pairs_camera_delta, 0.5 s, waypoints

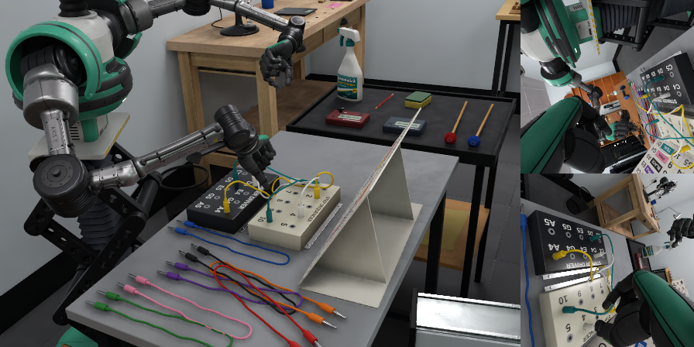R 8 16 1249, 46 76 45, -14 -44 89, 8, tips 15 30 124, 16 63 125, 6 44 74, -10 40 66, -21 39 60. L 57 -249 1507, 27 77 -58, 96 -17 22, 8, tips 15 -30 124, 15 -63 125, 6 -43 74, -10 -40 66, -22 -39 59. Base. Camera 1550, -7 -89 -46

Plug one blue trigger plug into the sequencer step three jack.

R: position x=-151 y=+39 z=+42 rotation rx=+4.1 ry=+14.5 rz=+30.6 grip=-1 thumb thumb_x=+0 thumb_y=+1 thumb_z=+0 index index_x=+0 index_y=+0 index_z=+0 middle middle_x=-1 middle_y=+0 middle_z=+0 ring ring_x=+0 ring_y=+0 ring_z=-1 little little_x=+0 little_y=+0 little_z=+0 | L: position x=+0 y=+0 z=+0 rotation rx=+0.1 ry=+0.0 rz=+0.0 grip=+1 thumb thumb_x=+0 thumb_y=+0 thumb_z=+0 index index_x=+0 index_y=+0 index_z=+1 middle middle_x=+0 middle_y=+0 middle_z=+0 ring ring_x=+0 ring_y=+0 ring_z=-1 little little_x=+1 little_y=-1 little_z=-1 | base forward=+0 left=+0 turn_left=+0.0
